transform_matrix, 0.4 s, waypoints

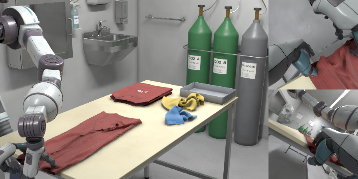R 560 -241 -5, 0 72 -69, 0 69 72, 59, tips 21 18 154, 30 98 154, 6 98 154. L 724 -243 -8, 0 71 -71, 0 71 71, 60, tips 21 -18 153, 30 -98 154, 6 -98 154. Base. Camera 1805 -1142 764, -56 77 -29, 81 59 0
right matrix: -1.000 -0.001 -0.003 0.560 -0.002 0.691 0.723 -0.241 0.001 0.723 -0.691 -0.005; gripper: 0.059; thumb: 0.021 0.018 0.154; index: 0.030 0.098 0.154; middle: 0.006 0.098 0.154
left matrix: -1.000 0.004 -0.003 0.724 0.001 0.709 0.705 -0.243 0.005 0.705 -0.709 -0.008; gripper: 0.060; thumb: 0.021 -0.018 0.153; index: 0.030 -0.098 0.154; middle: 0.006 -0.098 0.154
base: 0.000 0.000 0.000

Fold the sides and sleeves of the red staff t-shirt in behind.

right matrix: -1.000 -0.004 -0.004 0.558 -0.005 0.540 0.842 -0.236 -0.001 0.842 -0.540 -0.007; gripper: 0.043; thumb: 0.021 0.026 0.154; index: 0.030 0.089 0.155; middle: 0.006 0.089 0.154
left matrix: -1.000 0.011 0.003 0.724 0.010 0.709 0.706 -0.241 0.005 0.706 -0.709 -0.003; gripper: 0.052; thumb: 0.021 -0.018 0.154; index: 0.030 -0.089 0.155; middle: 0.006 -0.091 0.154
